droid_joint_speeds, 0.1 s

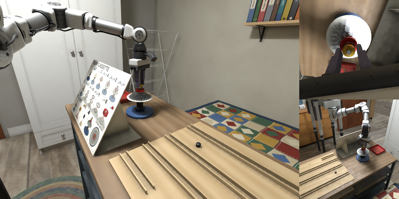R joints -57 108 99 101 73 78 -154, 746 63 167, -1 -1 -100, -92 -40 1, 33. Torso joints 686. Base. Camera 345 -548 377, 56 74 -38, 80 -60 3

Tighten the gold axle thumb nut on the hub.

[-0.01, 0.00, -0.01, 0.01, 0.00, -0.01, 0.02, 1.00, 0.000, 0.000, 0.000, 0.00]
